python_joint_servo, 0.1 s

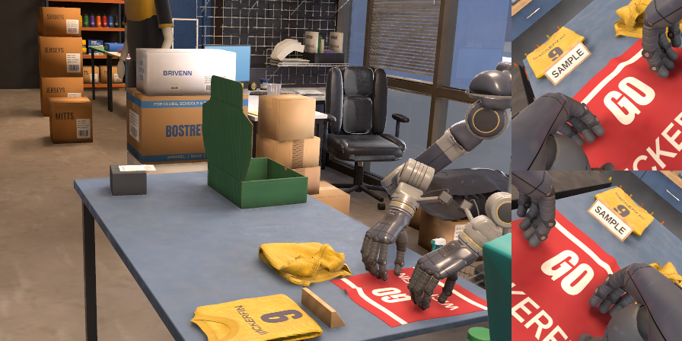R joints 50 45 -90 112 27 -72 44, 454 -74 821, -1 12 -99, 97 25 2, 34, tips 14 22 125, 21 71 126, 4 71 125, -12 72 121, -28 73 109. L joints 44 25 -70 111 18 -80 24, 458 73 821, -1 -12 -99, -97 26 -2, 34, tips 15 -22 124, 21 -71 125, 4 -71 125, -13 -73 121, -28 -74 109. Torso joints 522. Base. Camera 1328 1074 1385, -41 -88 -23, -91 41 3
right.servo_j([0.881, 0.784, -1.572, 1.960, 0.463, -1.262, 0.764])
right.gripper.move(0.034)
right.move_thumb(0.014, 0.022, 0.125)
right.move_index(0.021, 0.071, 0.126)
right.move_middle(0.004, 0.071, 0.125)
right.move_ring(-0.012, 0.072, 0.121)
right.move_little(-0.028, 0.073, 0.109)
left.servo_j([0.760, 0.438, -1.218, 1.944, 0.317, -1.396, 0.411])
left.gripper.move(0.034)
left.move_thumb(0.015, -0.022, 0.124)
left.move_index(0.021, -0.071, 0.125)
left.move_middle(0.004, -0.071, 0.125)
left.move_ring(-0.013, -0.073, 0.121)
left.move_little(-0.028, -0.074, 0.109)
torso.move(0.522)
base.move(0.000, 0.000, 0.000)

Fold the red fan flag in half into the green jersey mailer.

right.servo_j([0.885, 0.777, -1.581, 1.956, 0.455, -1.254, 0.762])
right.move_thumb(0.015, 0.022, 0.125)
right.move_index(0.021, 0.070, 0.125)
left.servo_j([0.763, 0.431, -1.222, 1.939, 0.312, -1.388, 0.408])
left.move_ring(-0.013, -0.072, 0.122)
left.move_little(-0.027, -0.074, 0.109)
